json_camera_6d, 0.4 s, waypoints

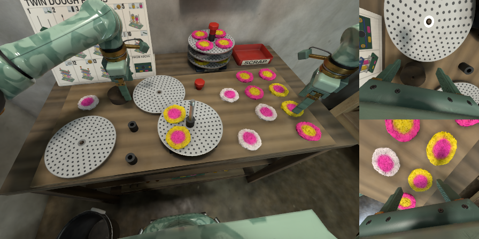R 418 -63 485, 0 56 83, 61 -65 44, 87. L -186 -119 512, 0 56 83, 13 82 -55, 92. Base. Head -7 56. Camera 430, 0 -56 -83
{"right": {"position": [0.418, -0.063, 0.485], "rotation": [-0.791, -0.509, 0.338, 0.612, -0.655, 0.444], "gripper": 0.087}, "left": {"position": [-0.186, -0.119, 0.512], "rotation": [0.992, -0.107, 0.073, 0.130, 0.825, -0.550], "gripper": 0.092}, "base": [0.000, 0.000, 0.000], "head": [-0.121, 0.981]}

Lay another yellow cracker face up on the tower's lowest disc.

{"right": {"position": [0.418, -0.055, 0.502], "rotation": [-0.796, -0.504, 0.335, 0.605, -0.659, 0.447], "gripper": 0.084}, "left": {"position": [-0.186, -0.119, 0.512], "rotation": [0.992, -0.107, 0.073, 0.130, 0.825, -0.550], "gripper": 0.092}, "base": [0.000, 0.000, 0.000], "head": [-0.121, 0.981]}
